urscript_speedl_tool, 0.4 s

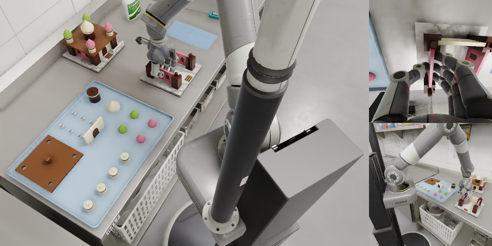R -77 956 909, 5 100 8, 49 -9 87, 3, tips 0 -13 176, 30 13 178, 0 13 177, -30 13 178. Base. Camera 1031, 1 83 56, 100 -1 0

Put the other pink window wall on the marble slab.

speedl(in_tool([0.000, 0.000, 0.011, 0.00, 0.00, 0.00]), a=5)
rq_move(255)
set_thumb([0.000, -0.010, 0.005])
set_index([0.000, 0.004, 0.001])
set_middle([0.000, 0.003, 0.000])
set_ring([0.000, 0.004, 0.001])
set_base([0.000, 0.000, 0.000])
